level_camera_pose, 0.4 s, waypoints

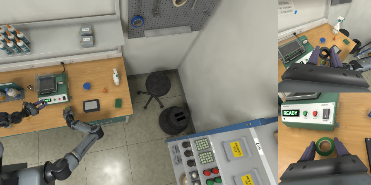R -594 1697 381, -41 58 70, 86 -1 51, 61. L -663 1346 352, 54 52 67, 78 0 -63, 35. Base. Camera 1751, 7 94 32, 100 -7 0
R351924345459558570586499551061 L334837338554552567578500437035 B500500500

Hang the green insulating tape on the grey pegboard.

R358885349464556574590500544048 L334836338554552567578500437023
